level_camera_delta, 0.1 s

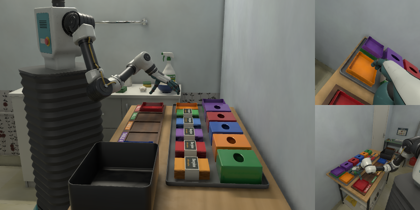R 36 389 1583, 4 100 9, 100 -3 -8, 96, tips 15 -29 113, 21 122 113, 4 123 115, -13 123 111, -28 117 92. Base. Camera 486, 0 28 96, 100 1 0

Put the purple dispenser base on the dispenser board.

R560500498497500501500t499500500i500501500m500500500r500500500l500502498 B500500500
